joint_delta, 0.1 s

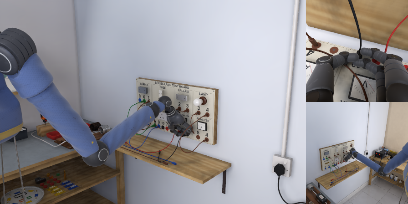R joints 26 15 16 80 19 -74 -110, 926 -670 943, 46 -35 -81, 36 91 -19, 0, tips 0 -7 157, 15 18 163, -15 -1 157. Torso joints 887. Base. Camera -831 -1059 1577, 92 31 -24, 32 -95 -1

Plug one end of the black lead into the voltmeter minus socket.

R497500499504502504504500t500508494i500484491m500500498
